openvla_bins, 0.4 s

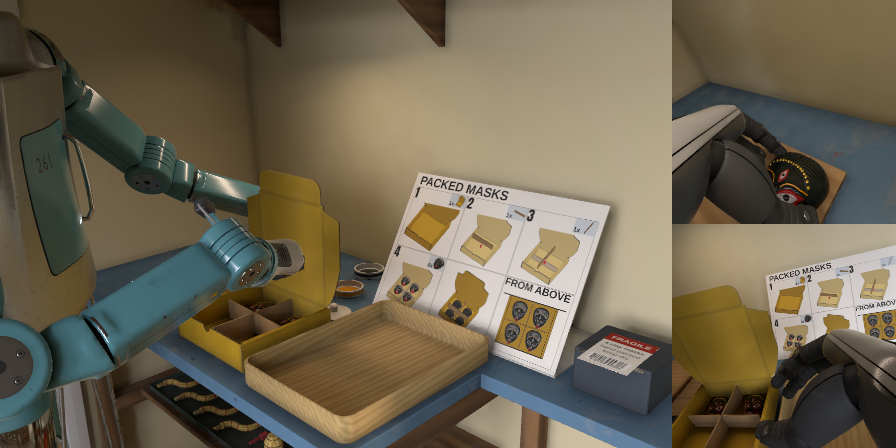R -116 75 1007, -40 36 84, 86 -17 48, 34, tips 15 22 124, 24 71 125, 6 71 125. L -51 90 1603, 45 83 33, 19 27 -94, 37, tips 16 -13 124, 16 -87 126, 6 -44 67. Base. Camera 571, -3 -96 -29

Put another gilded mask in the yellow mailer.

128 128 128 128 128 128 90 128 128 128 128 128 128 128 128 128 120 112 132 128 128 128 59 128 128 128 128 128 128 128 128 125 128 128 128
